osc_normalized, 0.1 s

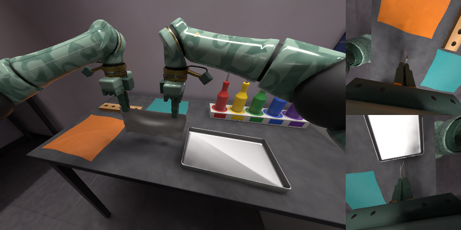R 551 75 1013, 0 1 -100, -100 0 0, 2. L 552 261 1013, 0 -1 -100, 100 0 0, 3. Base. Camera 225 18 1234, 81 16 -57, 20 -98 0

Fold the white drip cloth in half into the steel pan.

[0.013, -0.064, 0.002, 0.000, 0.000, 0.000, 0.98, 0.017, -0.066, 0.000, 0.003, 0.003, -0.008, 0.90, 0.000, 0.000, 0.000]
